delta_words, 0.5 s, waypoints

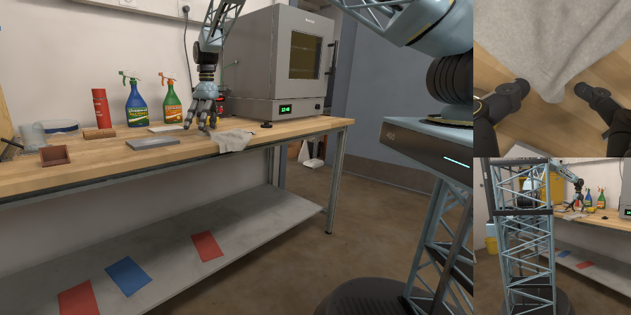R -119 159 955, 0 100 0, -32 0 -95, 58, tips 0 -41 176, 30 124 157, 0 40 178, -30 124 157. Camera 1053, 0 30 95, 100 0 0

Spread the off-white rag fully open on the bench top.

R right 46 up 76 away 5 tipnear 5 cw 19 tipright 7 open 42t500477500i500500500m500522500r500500500
